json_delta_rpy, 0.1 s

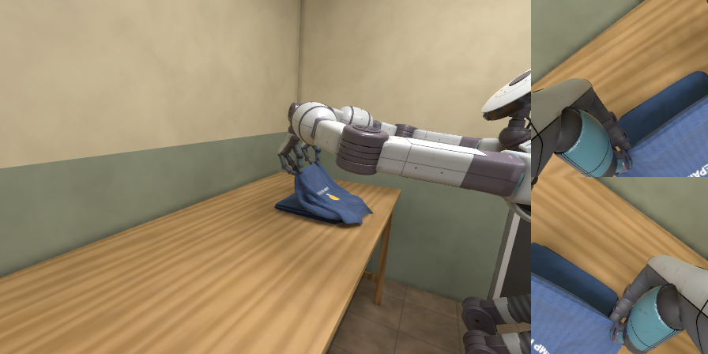R 885 -111 197, -39 -1 -92, 92 3 -39, 0, tips 21 48 153, 30 66 155, 6 63 153. L 884 100 195, -39 0 -92, -92 -1 39, 0, tips 22 -38 154, 31 -58 153, 6 -59 154. Base. Camera 349 1118 454, 55 -80 -24, -82 -57 0

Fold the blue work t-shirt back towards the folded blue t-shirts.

{"right": {"position": {"x": 8.2, "y": 0.2, "z": -10.1}, "rotation": {"roll": 0.0, "pitch": 1.6, "yaw": 0.0}}, "left": {"position": {"x": 8.3, "y": 0.4, "z": -10.1}, "rotation": {"roll": 0.0, "pitch": 1.7, "yaw": 0.2}}}
